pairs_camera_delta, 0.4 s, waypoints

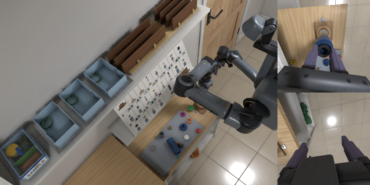R 636 -185 1842, 16 51 85, 67 -69 28, 94. L 456 -27 1625, 16 51 85, 53 68 -51, 33. Base. Camera 1694, -16 -51 -85

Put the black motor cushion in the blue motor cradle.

R: position x=+0 y=+0 z=+0 | L: position x=+0 y=+1 z=+1 grip=+19 | base forward=+0 left=+0 turn_left=+0.0
